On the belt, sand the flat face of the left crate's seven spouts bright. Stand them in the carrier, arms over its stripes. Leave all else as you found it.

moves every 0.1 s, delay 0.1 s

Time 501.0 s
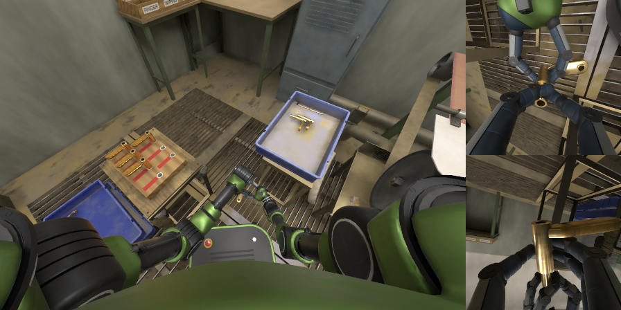C559 R518739337412519544463531413021t500481645i512519646m488519646e556658256 L512724333517592536443539428001t500514645i512506641m488485647e459655258 E496558

Lt500503500i500496500m500497500
Lt500508500i500485503m500492500
Lt500518500i500473505m500484500
Lt500520500i500462505m500482500
Lt500512500i500469503m500489500
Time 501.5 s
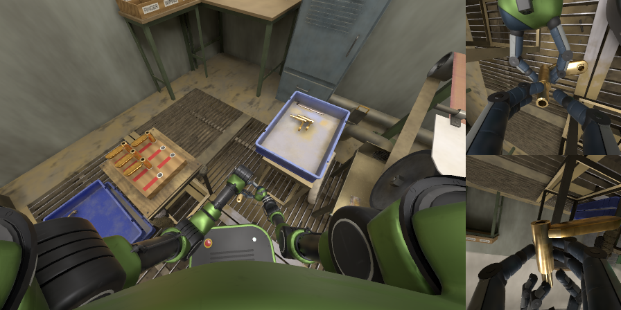C559 R517739337412518544463532413021t500481645i512519646m488520646e556658256 L512724333517591536443539428030t500527646i512487644m488473647e459655258 E496558

Li500485501m500496500
hold
Li500501500
L500499499
hold
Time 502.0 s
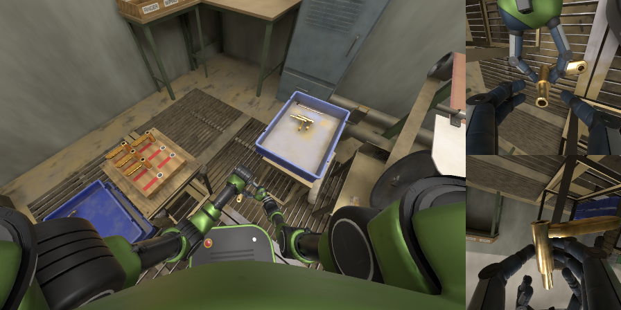C559 R517739337412518544463532413021t500481645i512519646m488520646e556658256 L512724333517592536443539428052t500535645i512466646m488466647e459655258 E496558

hold
hold
hold
hold
hold
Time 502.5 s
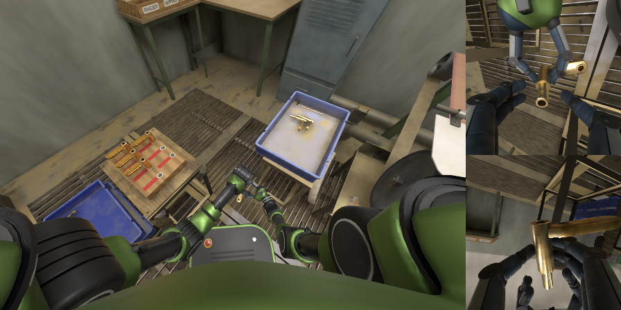C559 R518739337412518544463532413021t500481645i512519646m488520646e556658256 L512724333517592536443539428052t500535645i512466646m488466647e459655258 E496558

hold
hold
hold
hold
hold
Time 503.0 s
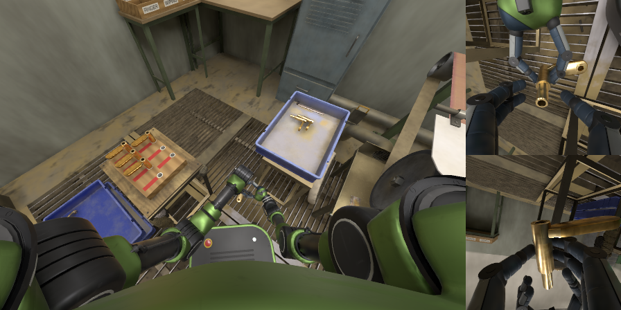C559 R518739337412518544463532413021t500481645i512519646m488520646e556658256 L512724333517592536443539428052t500535645i512466646m488466647e459655258 E496558

hold
hold
L499497499
L498494498
L496488497
